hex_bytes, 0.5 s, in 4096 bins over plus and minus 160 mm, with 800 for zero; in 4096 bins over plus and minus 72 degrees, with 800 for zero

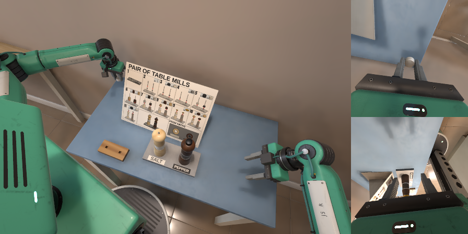R 291 624 193, -50 87 7, -15 0 -99, 60. L -287 732 720, 4 99 14, -96 0 27, 25. Base. Camera 806, 4 84 54, 100 -4 0

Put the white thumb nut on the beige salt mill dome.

800800800800800800750BB267C3F97D9801725E94800800800
